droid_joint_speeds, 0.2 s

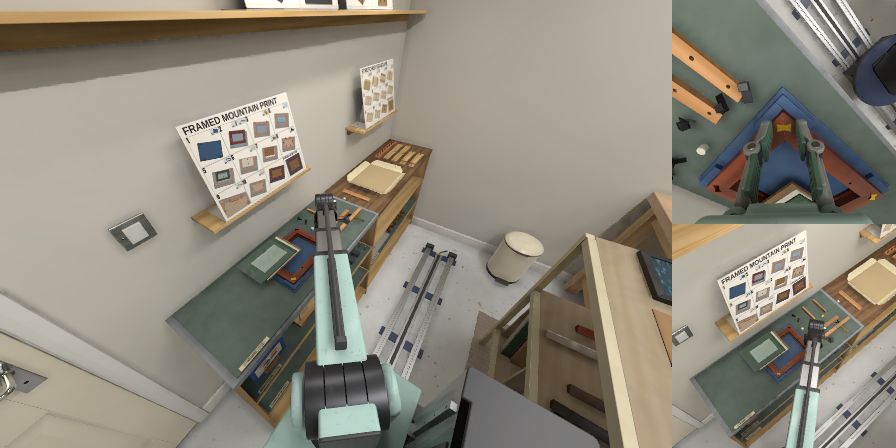R joints 51 85 93 93 0 -85 84, 454 -501 51, 0 0 -100, -71 71 0, 30. Torso joints 664. Base. Head -56 42. Camera 1 100 841, 41 -62 -67, -83 -55 0

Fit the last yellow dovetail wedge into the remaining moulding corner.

[0.03, 0.09, 0.011, 0.011, 0.06, -0.06, -0.37, 0.69, 0.000, 0.000, 0.000, 0.00, 0.00, 0.00]
